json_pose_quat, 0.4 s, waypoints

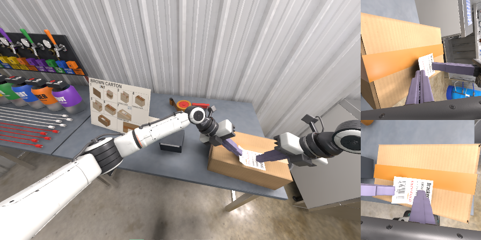R 378 -325 907, 26 27 -93, -29 -90 -34, 0. L 404 -241 913, -20 -74 -64, -19 -61 77, 0. Base. Head 0 46. Camera 151 0 1365, 70 0 -72, 0 -100 0
{"right": {"position": [0.378, -0.325, 0.907], "rotation": [0.157, -0.968, 0.166, -0.106], "gripper": 0.000}, "left": {"position": [0.404, -0.241, 0.913], "rotation": [0.422, 0.896, -0.132, -0.050], "gripper": 0.000}, "base": [0.000, 0.000, 0.000], "head": [-0.001, 0.798]}

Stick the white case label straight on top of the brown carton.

{"right": {"position": [0.379, -0.325, 0.897], "rotation": [0.157, -0.968, 0.166, -0.107]}, "left": {"position": [0.404, -0.239, 0.910], "rotation": [0.418, 0.897, -0.133, -0.050]}, "base": [0.000, 0.000, 0.001]}
